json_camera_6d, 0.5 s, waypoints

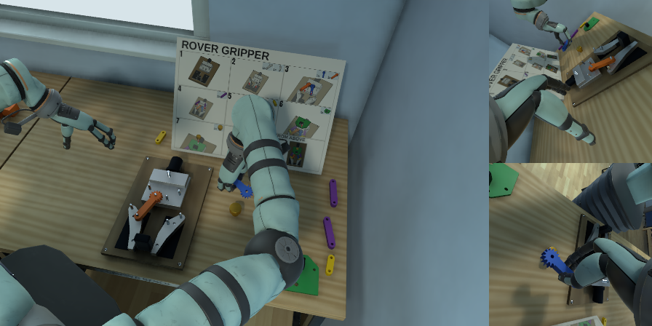R -20 43 855, 10 33 94, -67 72 -18, 11, tips 13 27 104, 17 51 105, 3 51 105. L -360 -41 845, -4 62 78, -100 4 -7, 81, tips 13 10 103, 18 -89 104, 3 -90 105. Base. Camera 785, 4 -63 -78
{"right": {"position": [-0.020, 0.043, 0.855], "rotation": [0.739, 0.610, -0.286, -0.667, 0.722, -0.182], "gripper": 0.011, "thumb": [0.013, 0.027, 0.104], "index": [0.017, 0.051, 0.105], "middle": [0.003, 0.051, 0.105]}, "left": {"position": [-0.360, -0.041, 0.845], "rotation": [0.075, 0.781, -0.620, -0.997, 0.036, -0.075], "gripper": 0.081, "thumb": [0.013, 0.010, 0.103], "index": [0.018, -0.089, 0.104], "middle": [0.003, -0.090, 0.105]}, "base": [0.000, 0.000, 0.000]}

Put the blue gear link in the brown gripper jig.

{"right": {"position": [-0.067, 0.051, 0.842], "rotation": [0.997, -0.058, -0.043, 0.040, 0.940, -0.339], "gripper": 0.000, "thumb": [0.014, 0.043, 0.098], "index": [0.017, 0.040, 0.101], "middle": [0.004, 0.045, 0.102]}, "left": {"position": [-0.360, -0.041, 0.845], "rotation": [0.075, 0.781, -0.620, -0.997, 0.036, -0.075], "gripper": 0.081, "thumb": [0.013, 0.010, 0.103], "index": [0.018, -0.089, 0.104], "middle": [0.003, -0.089, 0.105]}, "base": [0.000, 0.000, 0.000]}
